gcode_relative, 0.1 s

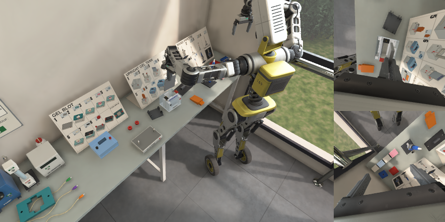R 398 -68 436, 0 0 -100, 0 100 0, 110. L 287 522 254, -4 10 -99, 93 37 0, 7. Base. Camera -739 905 1163, 62 -22 -75, -34 -94 0

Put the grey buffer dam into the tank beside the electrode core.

T2 G91 G1 X-0.1 Y-0.2 Z-5.1 A0.0 B0.0 C0.0 S0.1
